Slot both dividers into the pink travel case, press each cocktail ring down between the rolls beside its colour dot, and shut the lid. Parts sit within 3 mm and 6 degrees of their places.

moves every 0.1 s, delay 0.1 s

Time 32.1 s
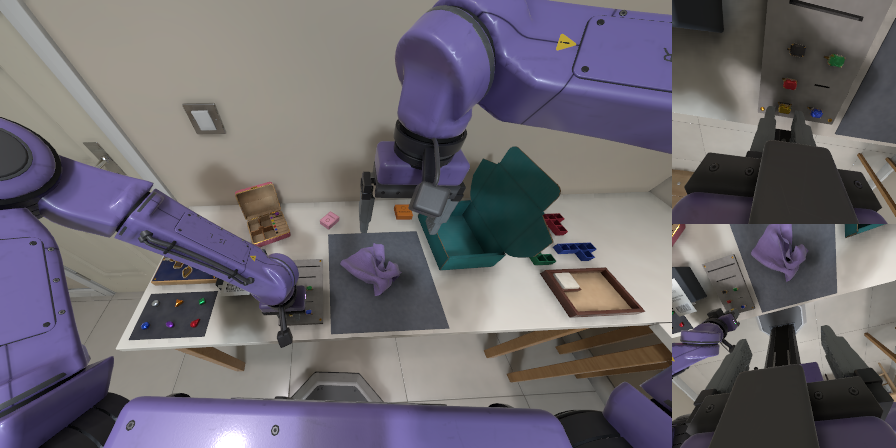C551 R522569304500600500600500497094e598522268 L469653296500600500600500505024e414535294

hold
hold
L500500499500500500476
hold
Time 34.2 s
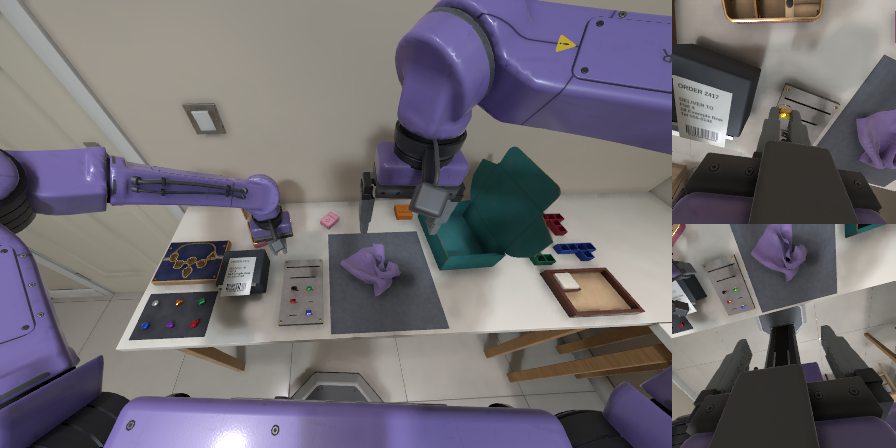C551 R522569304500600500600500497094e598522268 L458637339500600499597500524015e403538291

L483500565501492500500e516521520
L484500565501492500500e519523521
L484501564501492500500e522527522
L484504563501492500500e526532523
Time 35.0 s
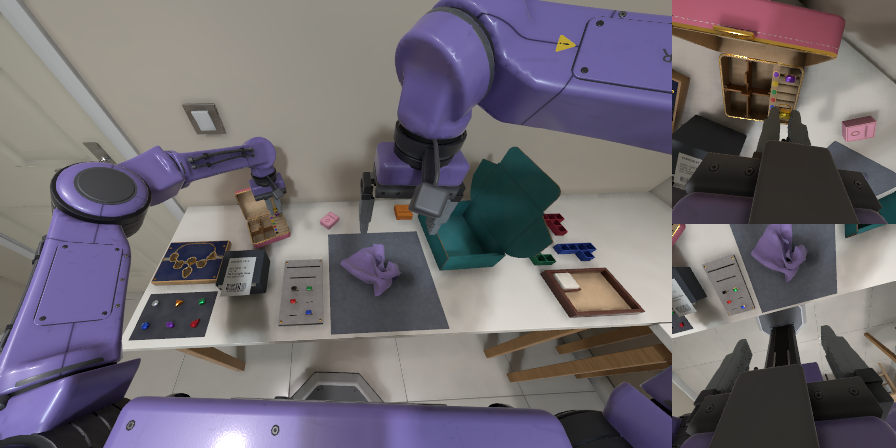C551 R522569304500600500600500497094e598522268 L447641379501600499591500541015e417557305

L500514505
L500507501501499500500
hold
hold
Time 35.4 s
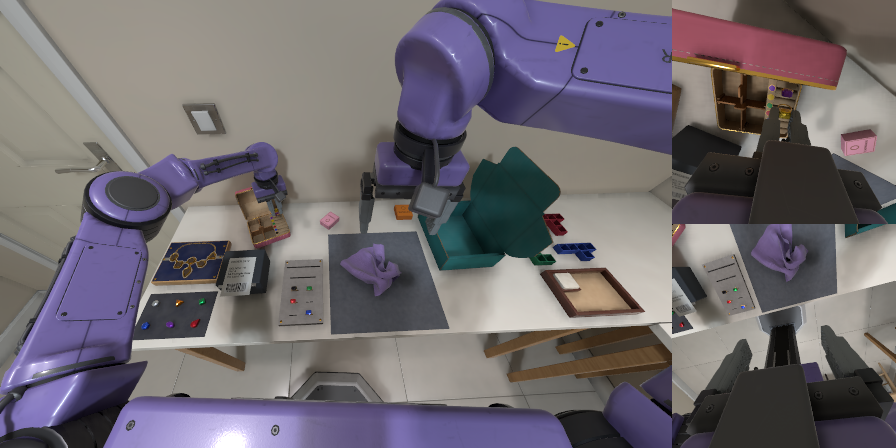C551 R522569304500600500600500497094e598522268 L447646381500600500591500542015e420562307

hold
L501503500
L501507500
L501512500
L500515500
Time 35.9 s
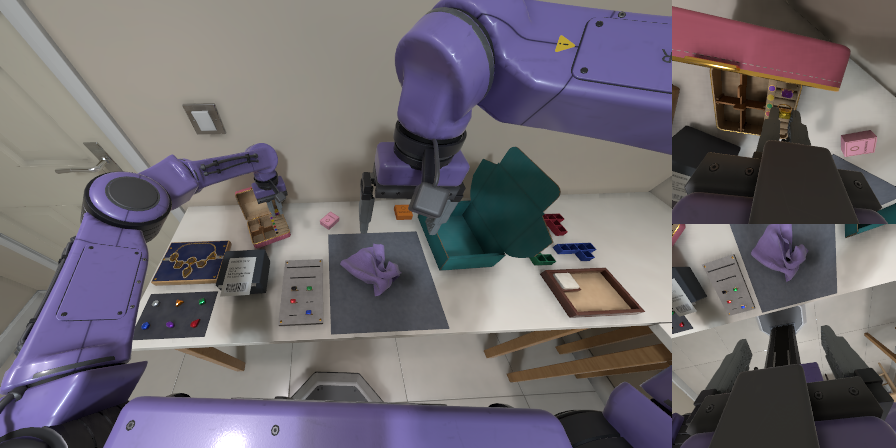C551 R522569304500600500600500497094e598522268 L447647381500600500591500542015e420562307

L500517500
L500517500
L500514500
L500510499
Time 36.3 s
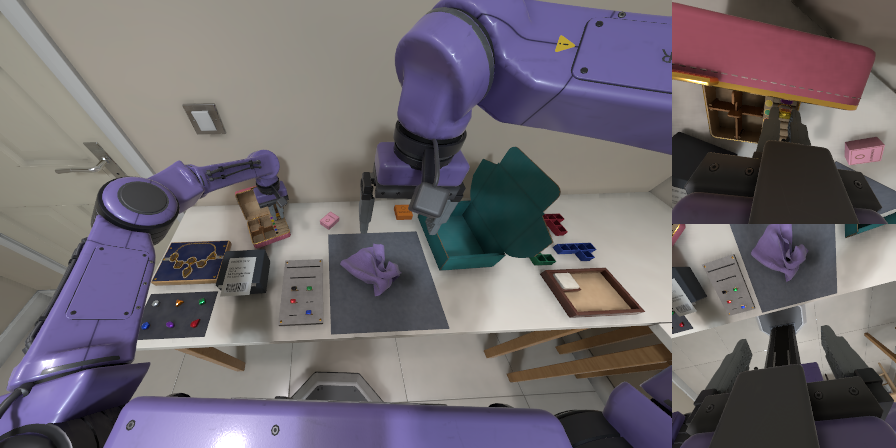C551 R522569304500600500600500497094e598522268 L447652381500600500591500542015e422565308

hold
L500502500
hold
hold
L500501500500500500510
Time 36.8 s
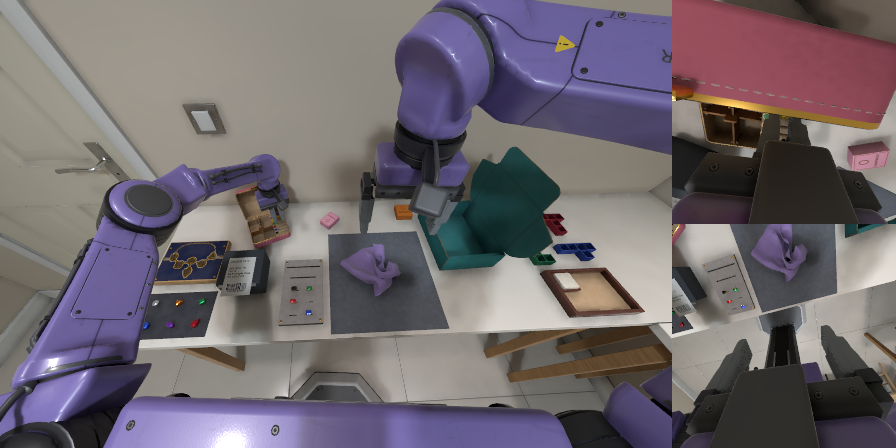C551 R522569304500600500600500497094e598522268 L447654381500600500591500542015e422567308

L500501500500500500507
hold
hold
L500494500
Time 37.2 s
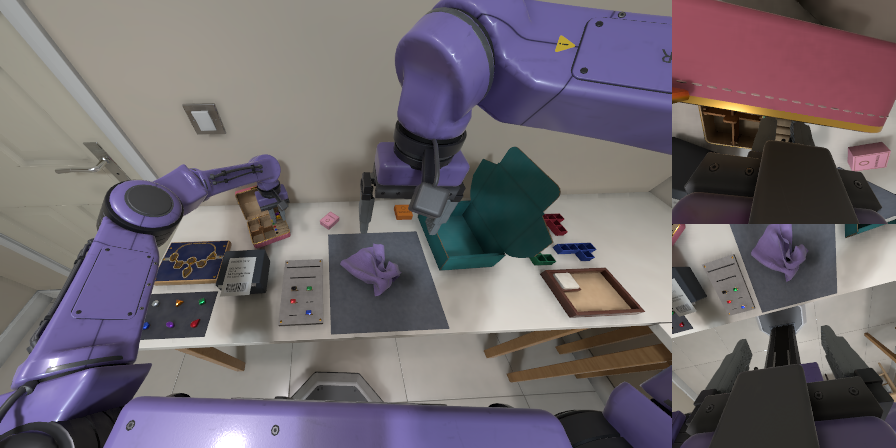C551 R522569304500600500600500497094e598522268 L447655381500600500591500542022e422567308

L500485499
L504473492500501500500
L510465479500504500500e483467490
L519466463500506500500e478459485
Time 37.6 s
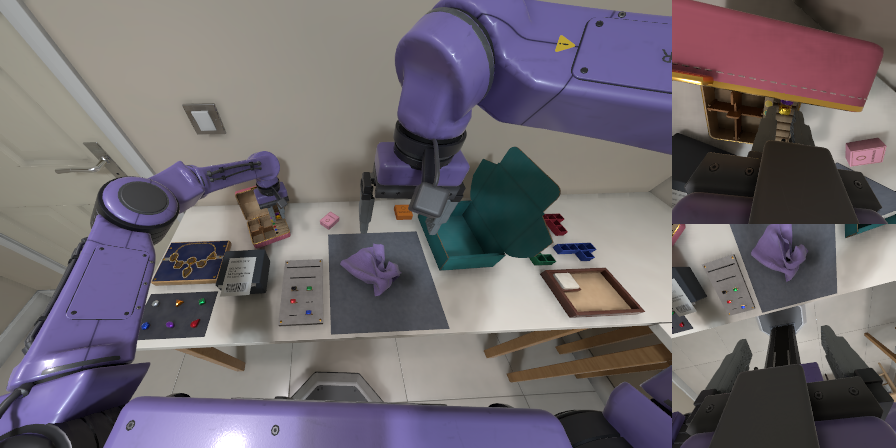C551 R522569304500600500600500497094e598522268 L447651381500600500591500542022e421564307

L525475449500508500500e477460482
L529486440500510500508e481464482
L530495436499511500500e486469483
L531499435499511500500e491473485
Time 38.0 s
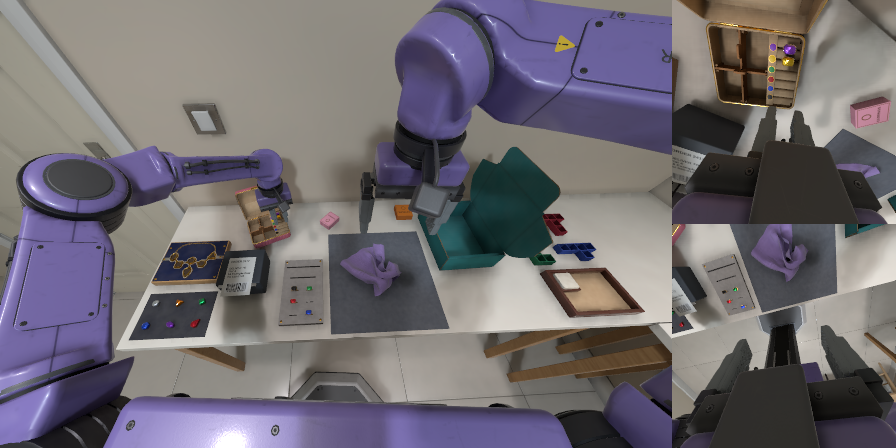C551 R522569304500600500600500497094e598522268 L454641366500600501594500534030e414550302

L531500435499510500500e495476487
L531500435499510500500e499479489
L531500435499510500500e503480490
L531501436499511500500e507482492
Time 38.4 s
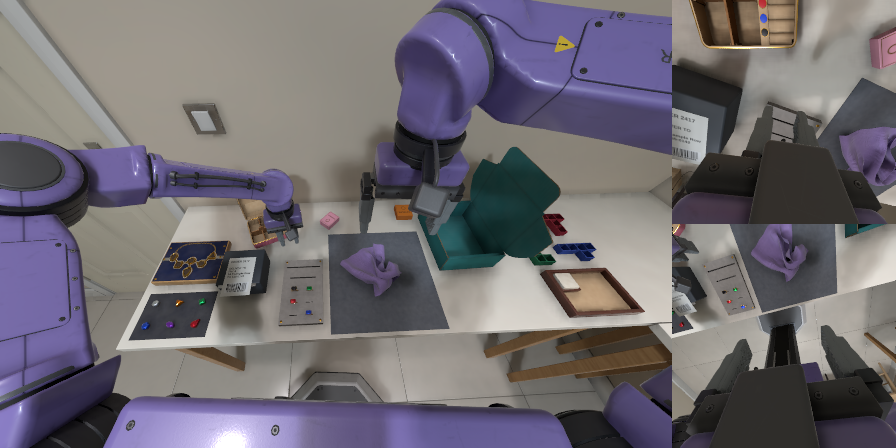C551 R522570304500600500600500497094e598522268 L465641345500600501597500523030e411542297

L531502436499511500500e512483494
L529508441499510500500e516489499
L524517449499509500500
L517524463499507500500
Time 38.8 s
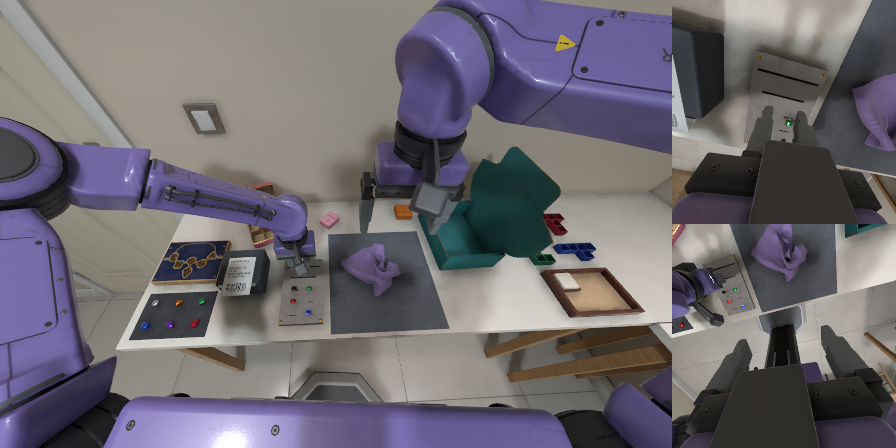C551 R522569304500600500600500497094e598522268 L475642324500600501599500511030e415536295

L510525479
L504519492
hold
L500504500500500499500
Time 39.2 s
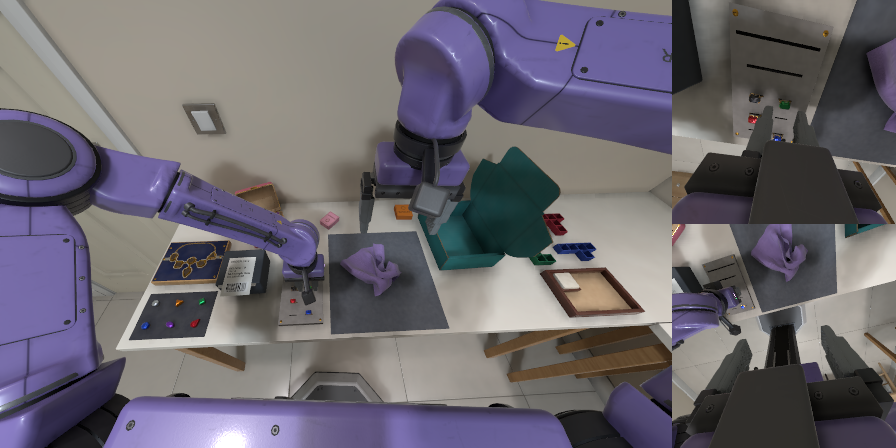C551 R522569304500600500600500497094e598522268 L479649314499600500600501504030e421537297

hold
hold
hold
L500505499500500500494
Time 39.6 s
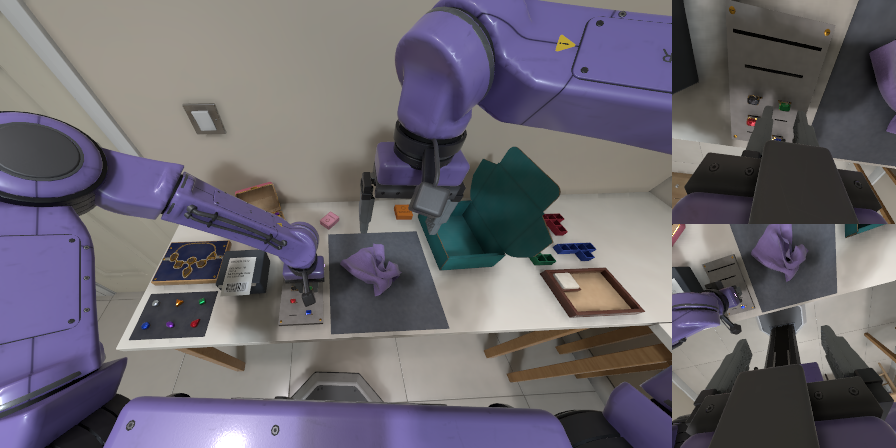C551 R522569304500600500600500497094e598522268 L479650314500600500600500504030e421537298

L500510499
L500514499
L500514500
hold
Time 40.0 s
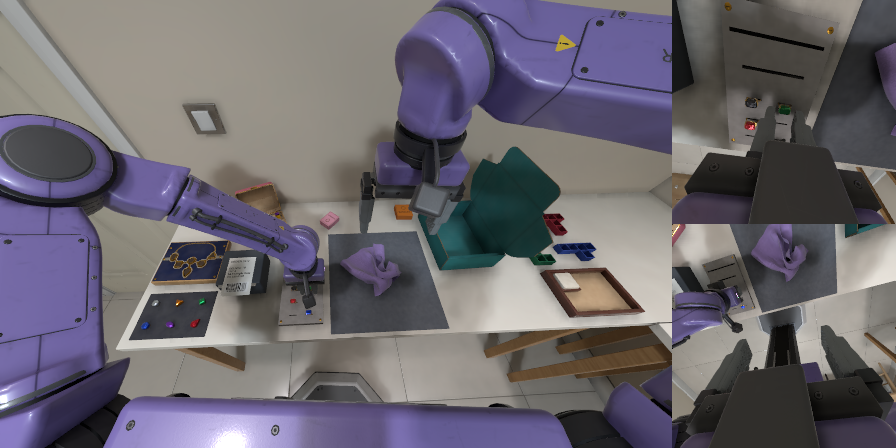C551 R522569304500600500600500497094e598522268 L479654314500600500600500504024e422538299

L500505500
hold
L500500500500500500476
hold
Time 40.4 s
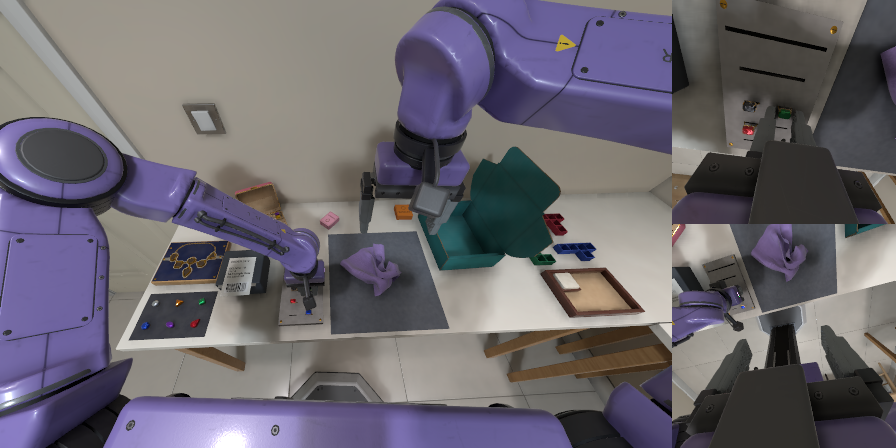C551 R522569304500600500600500497094e598522268 L479656314500600500600500504024e424539300

hold
hold
L500498500
L500491500e494497497
L499480501e489492493
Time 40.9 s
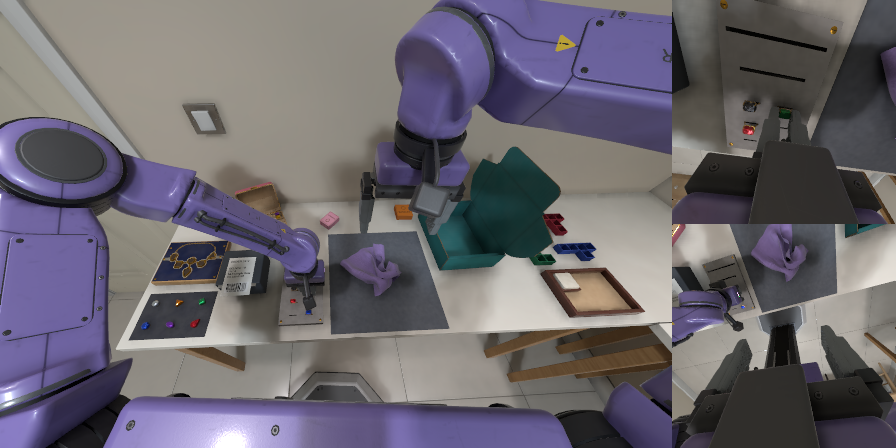C551 R522569304500600500600500497094e598522268 L479655314500600500600500504015e423539300

L495466509500498500500e481487487
L490456520500496500500e477484483
L483458535500493500500e475490485
L477468548500491500500e478499491
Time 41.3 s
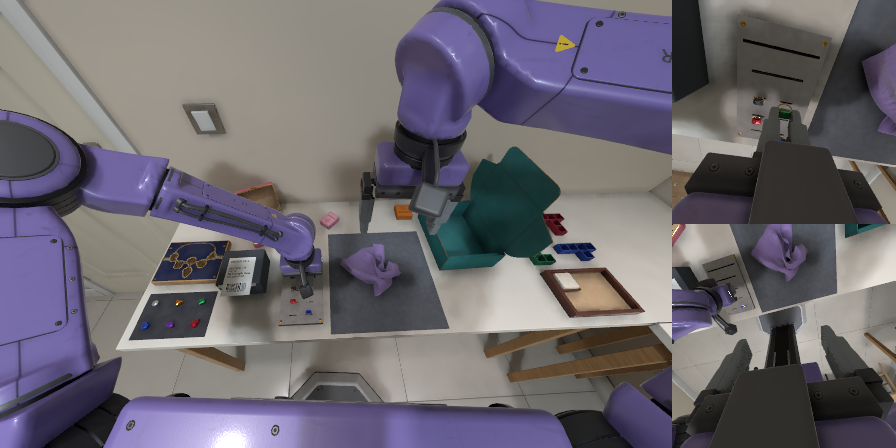C551 R522569304500600500600500497094e598522268 L477644318500600500600500507015e418536296

L472482557500490500500e482508498
L470492562500490500500e489514504
L469497563500490501500e494517508
L469499563500490501500e499519511
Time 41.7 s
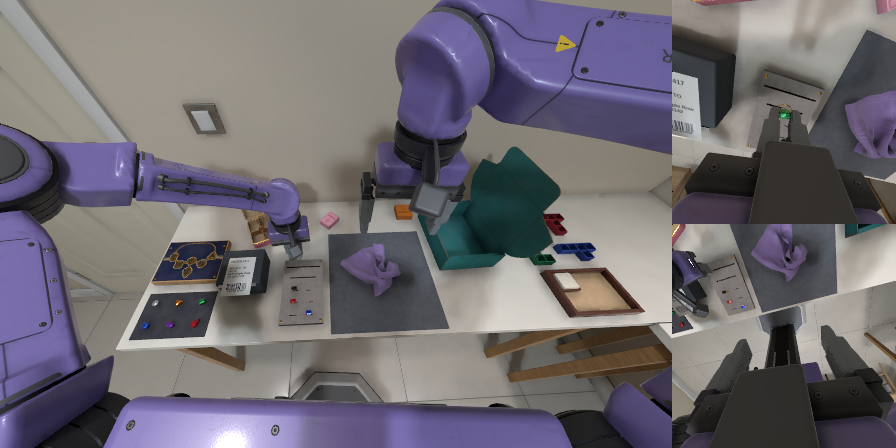C551 R522569304500600500600500497094e598522268 L469637337501600500598499518015e411537294

L470499563501489501500e502520512
L470500563501489500500e505523514
L470501563501489500500e509525515
L470504562501490500500e514528517
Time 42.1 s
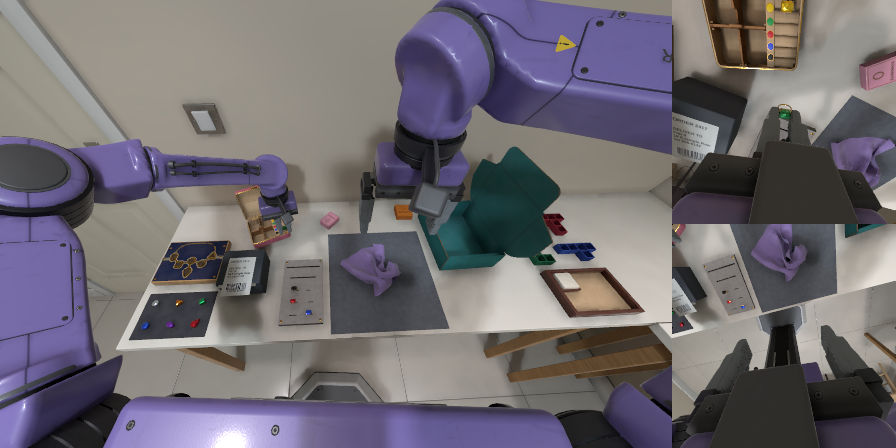C551 R522569304500600500600500497094e598522268 L458637358500600499595500530015e411544298

L474511555501491500500e517530517
L479518544501492500500e517532516
L487522528e514527513
L494521515501497501500e509521508
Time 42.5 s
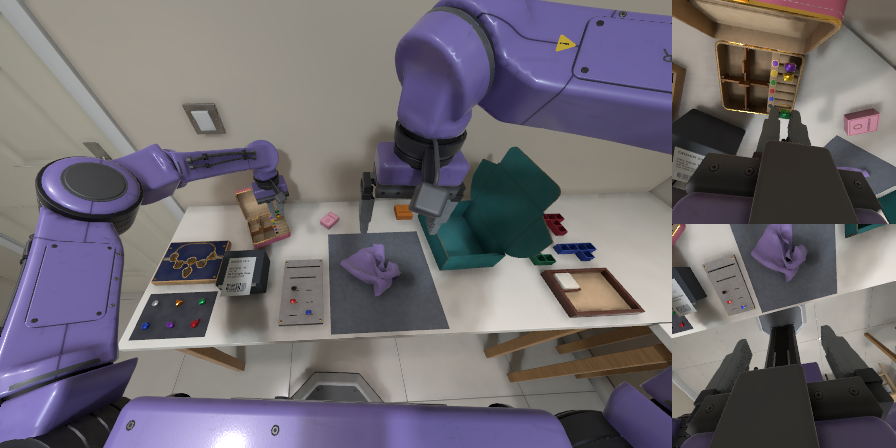C551 R522569304500600500600500497094e598522268 L449641375501600499592500540015e416554304

L499514505e504510503
hold
L500502500
hold
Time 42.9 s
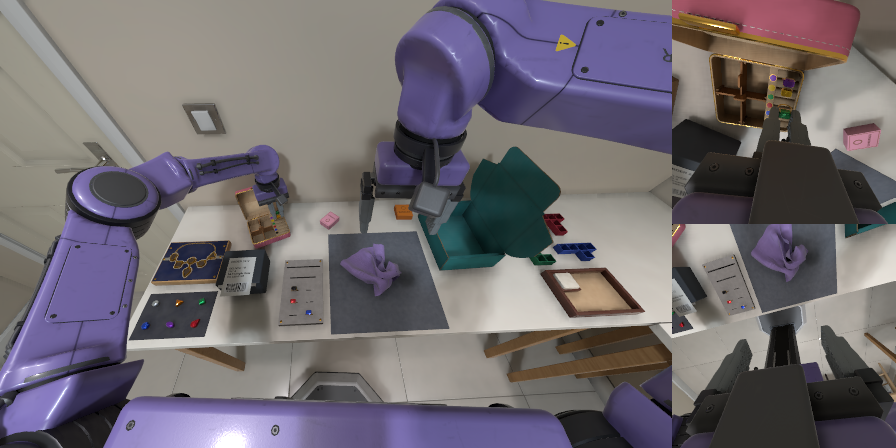C551 R522569304500600500600500497094e598522268 L449645378500600500591500542015e419559306

hold
hold
L501503500
L501507499
L501512499
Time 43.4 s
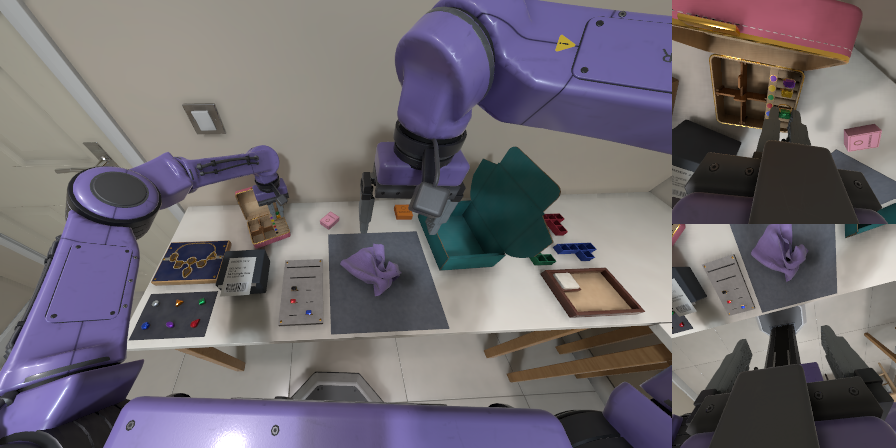C551 R522569304500600500600500497094e598522268 L448646378500600500591500542015e419559306

L500515500
L500517500
L500517500
L500514499
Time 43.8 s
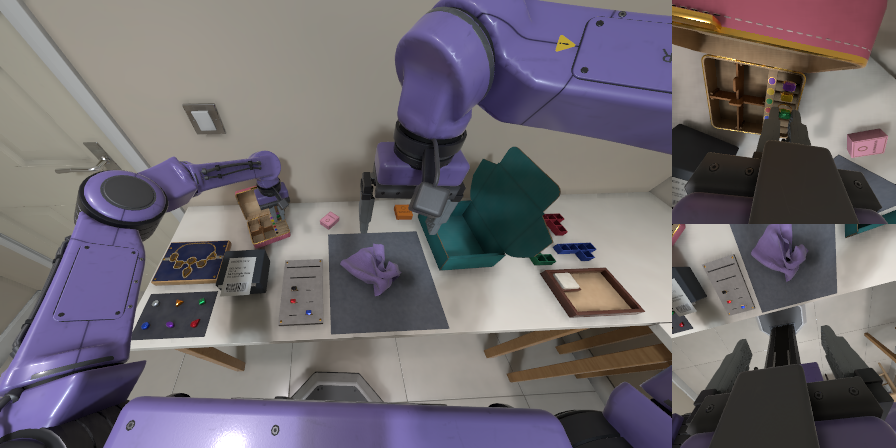C551 R522569304500600500600500497094e598522268 L449650378500600500591500542015e420562307

L500509500
L500505500
hold
hold
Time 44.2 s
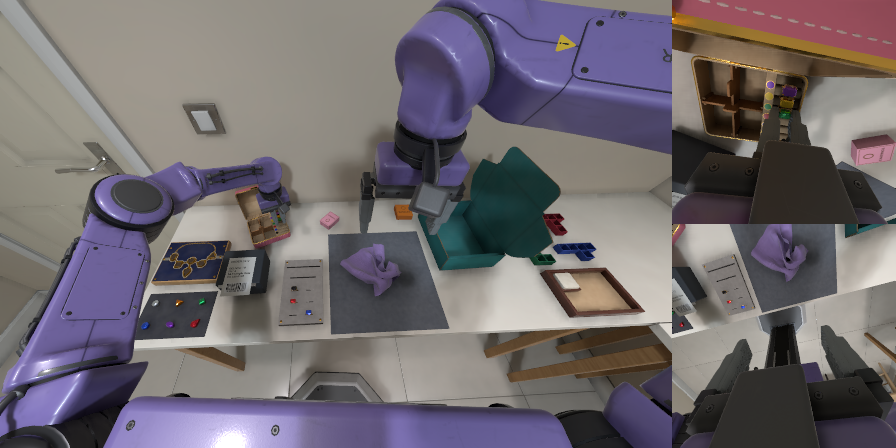C551 R522569304500600500600500497094e598522268 L449654378500600500591500542015e420564307

hold
L500501500500500500510
L500501500500500500507
L500500500
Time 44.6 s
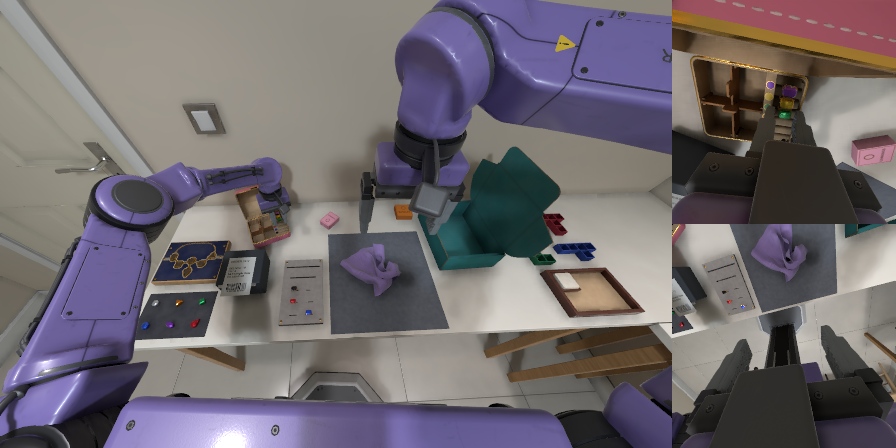C551 R522569304500600500600500497094e598522268 L449655378500600500591500542025e420564307

hold
L500494500
L500485499
L503474491500501500500
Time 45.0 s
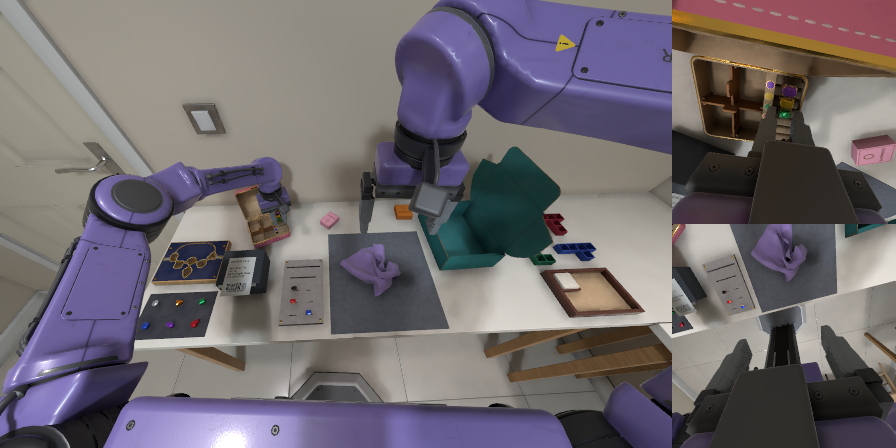C551 R522569304500600500600500497094e598522268 L449653378500600500591500542022e420563307

L507465476500504500500
L511466459500506500500e475459481
L515475444500508500500e473461478
L518486436500510500508e475466477
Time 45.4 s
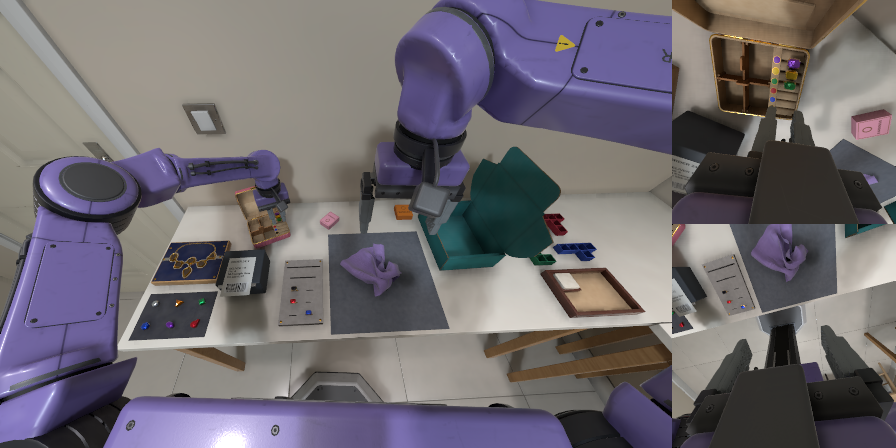C551 R522569304500600500600500497094e598522268 L451643369499600501593500538022e416554304

L519495432499510500500e480470478
L520498431499511500500e484474480
L520500430499510500500e488477482
L520500429499510500500e491479483
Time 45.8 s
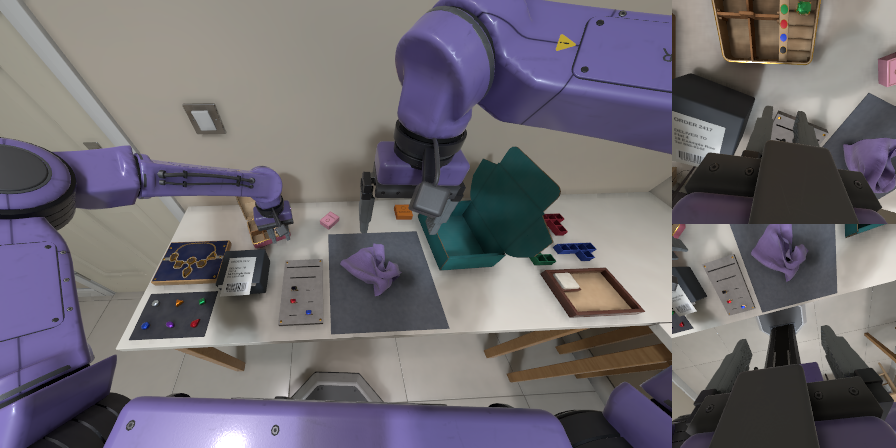C551 R522569304500600500600500497094e598522268 L457641347500600501596500527030e408543296

L519500429499510500500e495480485
L519501430499510500500e499482487
L519502430499511500500e503483489
L518508435499510500500e508487495
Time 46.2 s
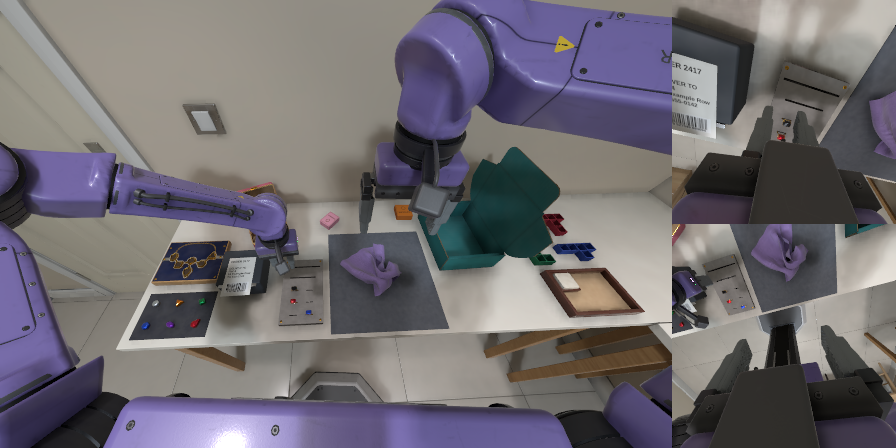C551 R522570304500600500600500497094e598522268 L464641324499600501599500515030e406536291

L515517444499509499500
L511524460499507499500
L506525477
L503519490499502500500
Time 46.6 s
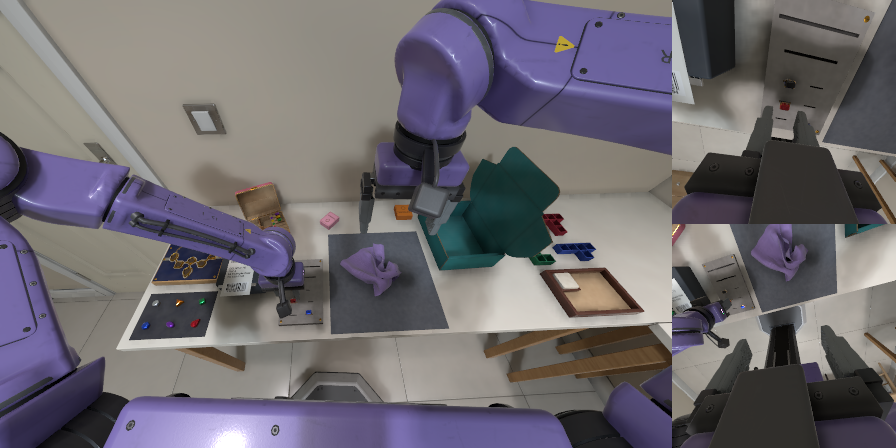C551 R522570304500600500600500497094e598522269 L468647306500600501600500505030e410533291

hold
L500504499
hold
hold
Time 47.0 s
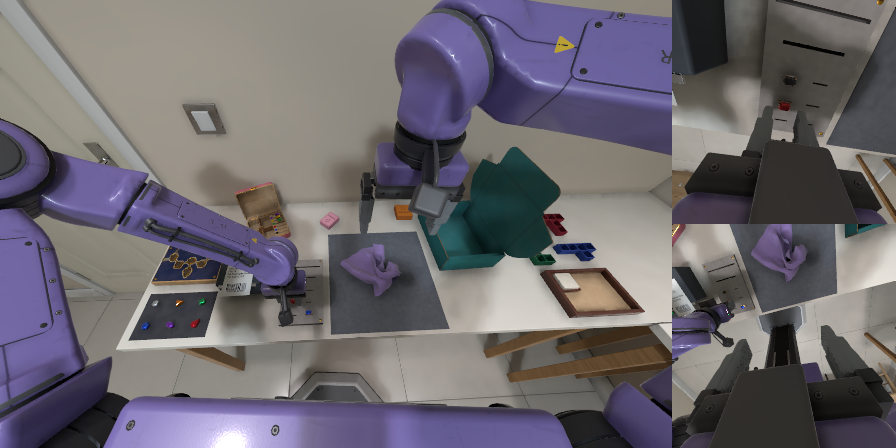C551 R522570304500600500600500497094e598522268 L469651305500600500600500504030e413534293

hold
L500505500500500500494
L500511500
L500514500
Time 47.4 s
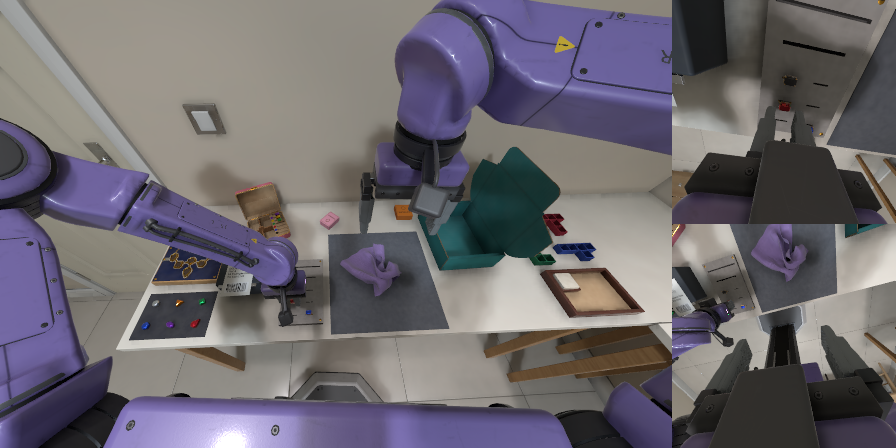C551 R522570304500600500600500497094e598522268 L469651305500600500600500504024e413534293

L500514500e504509507
L500509500
hold
hold
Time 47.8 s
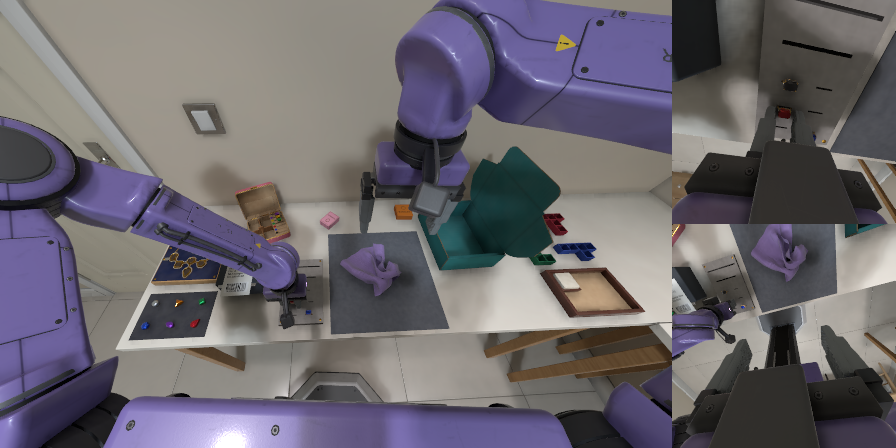C551 R522569304500600500600500497094e598522268 L469655305500600500600500504024e415537295

L500500500500500500476
hold
L500500500
hold
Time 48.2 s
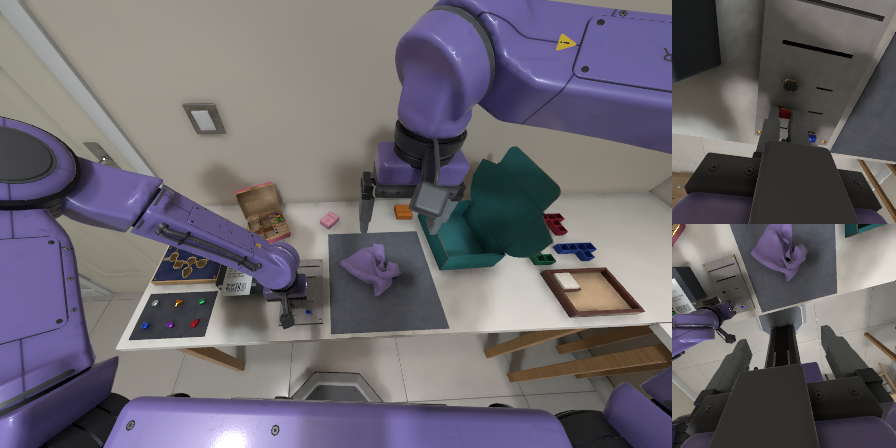C551 R522569304500600500600500497094e598522268 L469655305500600500600500504015e415537296

L500499500
L500491500
L500480502
L497465510500498500500
L494455522500496500500e476485478
L490458539500493500500e475493482
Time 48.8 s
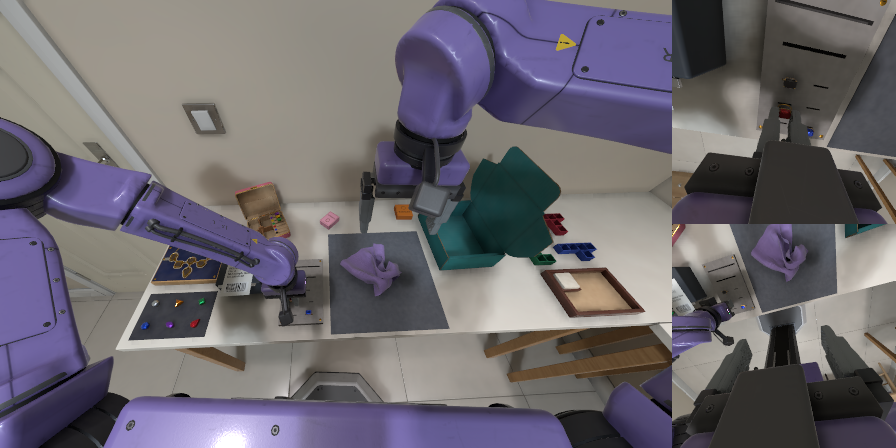C551 R522569304500600500600500497094e598522268 L468650306500600500600500505015e412534292

L486469553500491500500e481502492
L483483563500490500500e490509502
L482491567500490500500e497514509
L482497568500490500500e502517513
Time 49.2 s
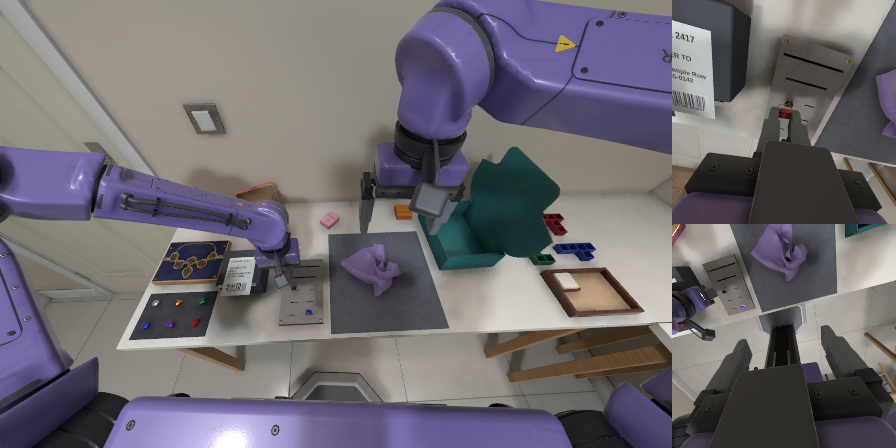C551 R522569304500600500600500497094e598522268 L465638321500600500599500514015e405533289

L481499568501490500500e507519516
L481500568501490500500e510520518
L481500569501489501500e514522520
L481501569501489501500e517525522
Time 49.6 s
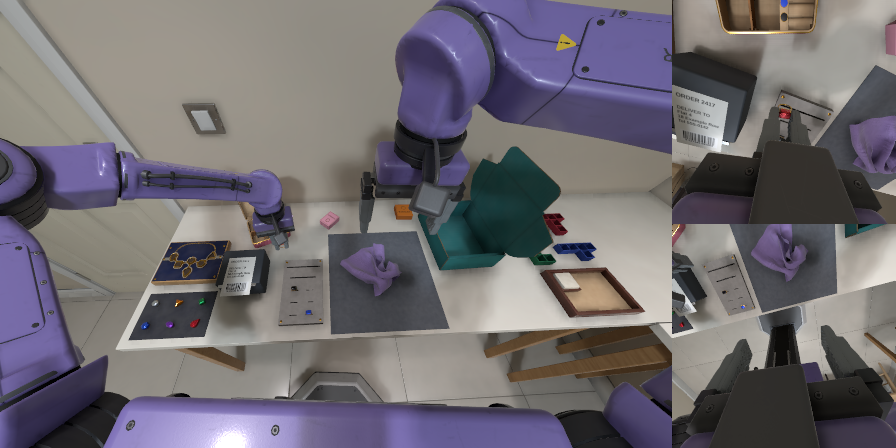C551 R522569304500600500600500497094e598522268 L458637344501600499597500526015e407539293

L482503567501490500500
L485511559501491500500
L487519549501492500500
L492523532
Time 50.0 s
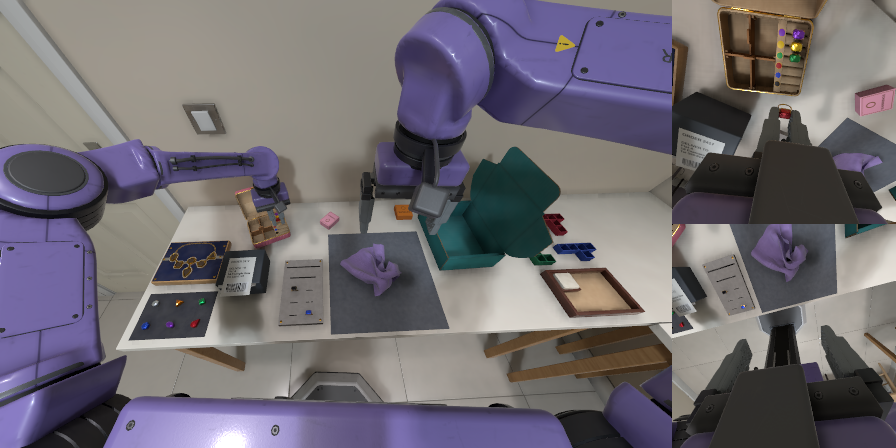C551 R522569304500600500600500497094e598522268 L452638366500600499593500537015e413548301

L496521517501497500500
L500514505
hold
hold
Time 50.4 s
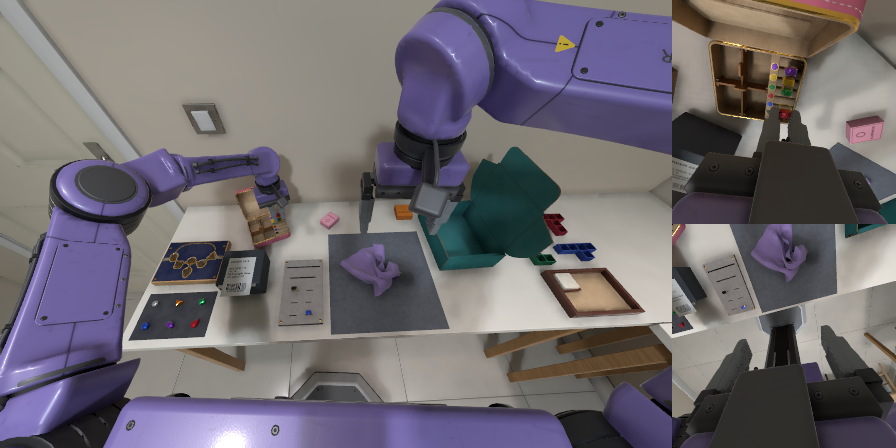C551 R522569304500600500600500497094e598522268 L450645374500600500591500542015e418556305

L500501500
hold
hold
L500503500
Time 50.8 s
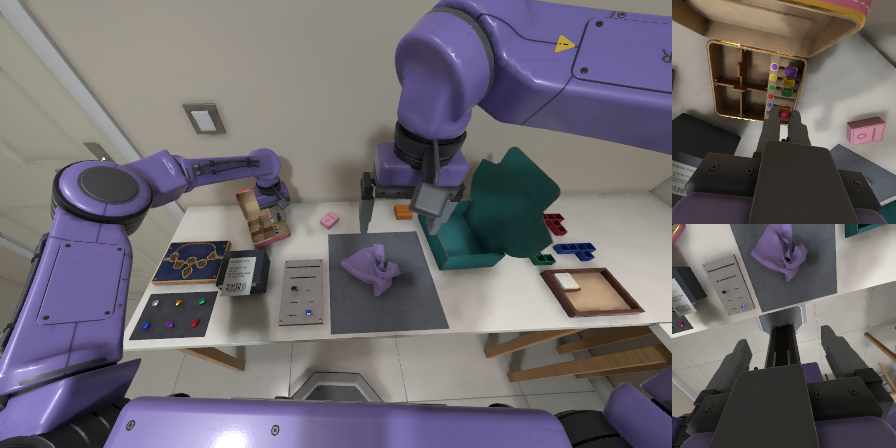C551 R522569304500600500600500497094e598522268 L450646374500600500591500542015e418556305

L500506500
L500511500
L500515500
L500517499
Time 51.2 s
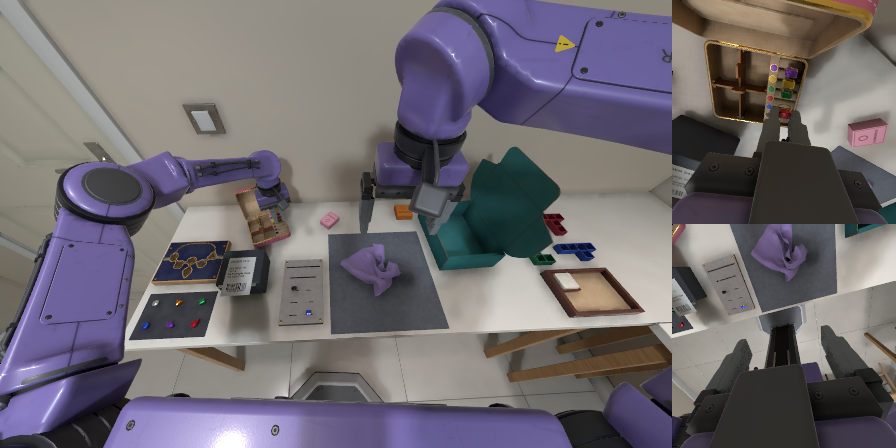C551 R522569304500600500600500497094e598522268 L450647375500600500591500542015e418557305

L500517499e501511503
L500513500e500509502
L500510500e500508502
Le500504501
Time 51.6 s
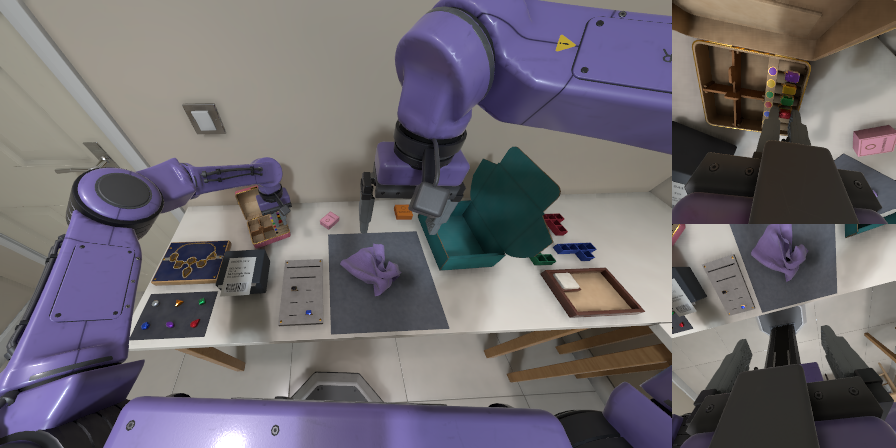C551 R522569304500600500600500497094e598522268 L450653374500600500591500542015e419560306

hold
hold
hold
L500501500500500500510
L500501500500500500507
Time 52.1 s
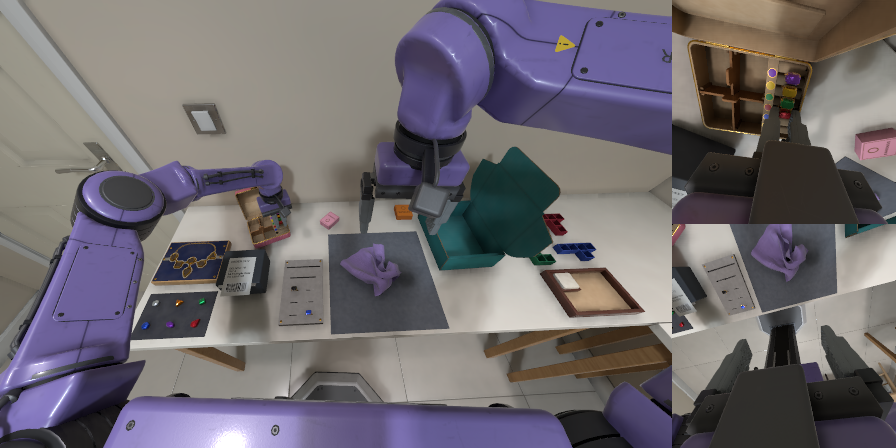C551 R522569304500600500600500497094e598522268 L450654374500600500591500542015e419561306

hold
hold
L500498500
L500490499
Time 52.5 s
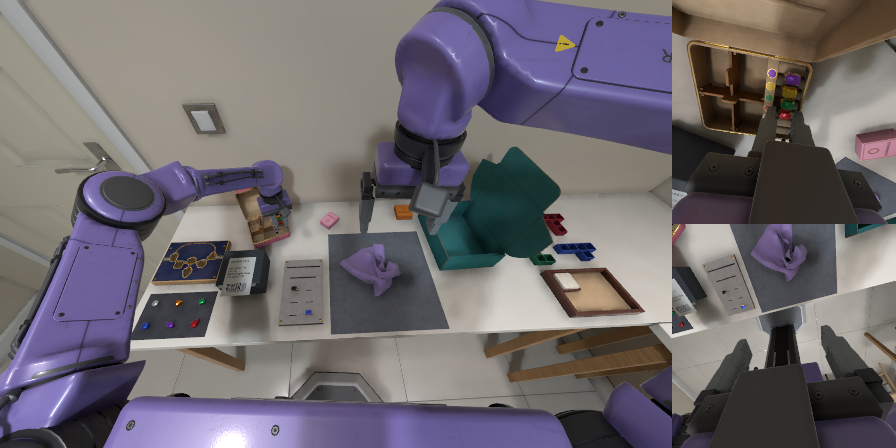C551 R522569304500600500600500497094e598522268 L450655374500600500591500542022e419561306

L501480497
L506469486500502500500
L511464472500504500500
L517470456500507500500e482462482
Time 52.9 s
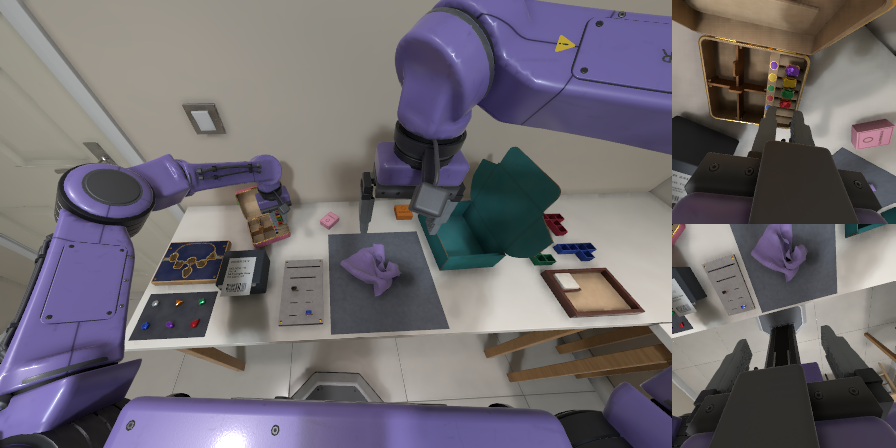C551 R522569304500600500600500497094e598522268 L451648372500600500591500541022e418557305

L521481444500508500508e482465480
L524491437500508500500e485470481
L525497435499509500500e490474483
L525499435499509500500e494477485
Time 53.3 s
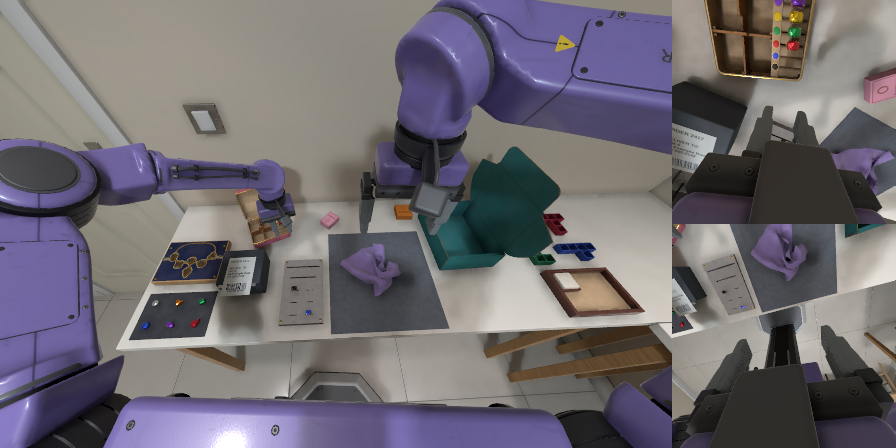C551 R522569304500600500600500497094e598522268 L458641354500600501595499533030e412545299

L525500435499509500500e498478487
L524500435499509500500e502479488
L524500434499509500500e506480489
L524501434499509500500e509481491
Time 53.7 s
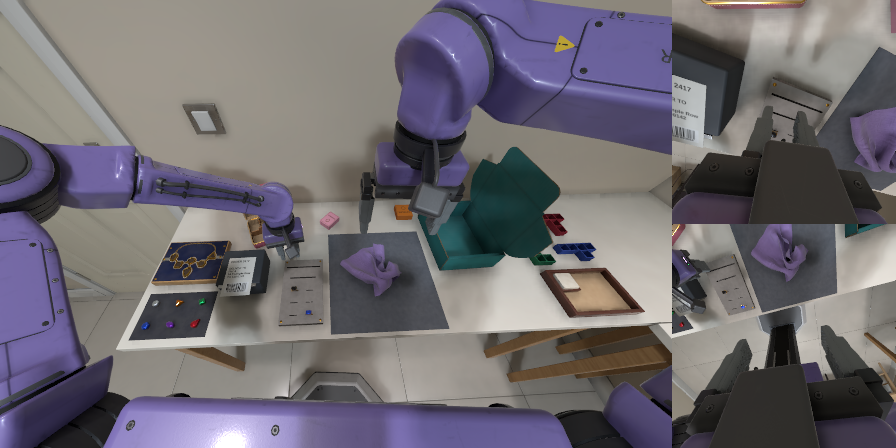C551 R522570304500600500600500497094e598522268 L466641333500600501597500522030e411537294

L525501434499509500500e513482492
L525502435500509500500e518483494
L524505437500509500500e523485497
L521513445499508500500e528491502
